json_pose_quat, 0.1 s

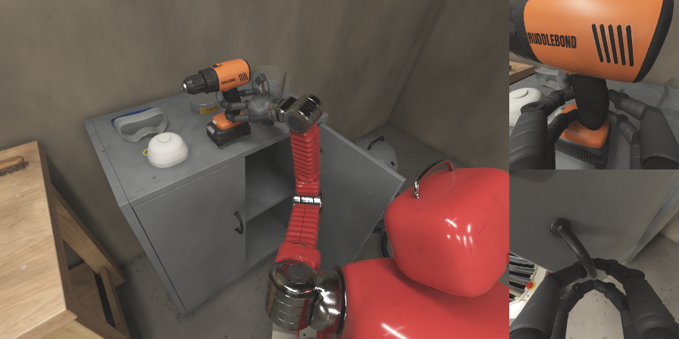R 560 -74 64, -10 69 -72, 100 7 -7, 0, tips 19 -4 146, 18 5 145, -18 4 145, -18 -6 145. L 573 456 540, 50 83 -24, 86 -50 5, 39, tips 18 24 146, 18 -31 145, -18 -29 147, -18 23 146. Camera -76 299 915, 71 10 -70, 16 -99 2
{"right": {"position": [0.560, -0.074, 0.064], "rotation": [0.296, -0.641, -0.669, -0.232], "gripper": 0.000, "thumb": [0.019, -0.004, 0.146], "index": [0.018, 0.005, 0.145], "middle": [-0.018, 0.004, 0.145], "ring": [-0.018, -0.006, 0.145]}, "left": {"position": [0.573, 0.456, 0.540], "rotation": [0.290, -0.676, -0.407, -0.542], "gripper": 0.039, "thumb": [0.018, 0.024, 0.146], "index": [0.018, -0.031, 0.145], "middle": [-0.018, -0.029, 0.147], "ring": [-0.018, 0.023, 0.146]}}

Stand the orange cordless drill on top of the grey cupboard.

{"right": {"rotation": [0.296, -0.640, -0.669, -0.233], "thumb": [0.019, 0.015, 0.134], "index": [0.018, -0.022, 0.128], "middle": [-0.018, -0.023, 0.128], "ring": [-0.018, 0.022, 0.127]}, "left": {"position": [0.574, 0.458, 0.531], "rotation": [0.295, -0.675, -0.404, -0.543], "gripper": 0.024, "thumb": [0.019, -0.004, 0.133], "index": [0.019, 0.005, 0.131], "middle": [-0.017, 0.018, 0.122], "ring": [-0.018, -0.017, 0.125]}}
